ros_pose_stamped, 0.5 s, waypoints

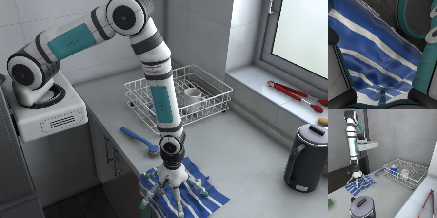R 366 -290 -4, 1 0 -100, 31 95 1, 158, tips 0 -117 127, 111 -36 129, 70 96 129, -69 95 129, -112 -36 129. Camera -68 -937 882, 44 71 -56, 85 -52 0
pose: {position: {x: 0.3660, y: -0.2902, z: -0.0044}, orientation: {x: 0.158, y: 0.987, z: 0.002, w: 0.004}}
gripper: {position: 0.1581}
thumb: {thumb_x: 0.0000, thumb_y: -0.1175, thumb_z: 0.1270}
index: {index_x: 0.1112, index_y: -0.0363, index_z: 0.1294}
middle: {middle_x: 0.0698, middle_y: 0.0962, middle_z: 0.1287}
ring: {ring_x: -0.0690, ring_y: 0.0954, ring_z: 0.1289}
little: {little_x: -0.1116, little_y: -0.0361, little_z: 0.1292}

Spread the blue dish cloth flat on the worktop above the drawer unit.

pose: {position: {x: 0.3532, y: -0.2906, z: -0.0072}, orientation: {x: 0.162, y: 0.987, z: 0.002, w: 0.002}}
thumb: {thumb_x: 0.0000, thumb_y: -0.1176, thumb_z: 0.1270}
index: {index_x: 0.1121, index_y: -0.0363, index_z: 0.1280}
middle: {middle_x: 0.0715, middle_y: 0.0981, middle_z: 0.1210}
ring: {ring_x: -0.0698, ring_y: 0.0954, ring_z: 0.1279}
little: {little_x: -0.1133, little_y: -0.0371, little_z: 0.1274}
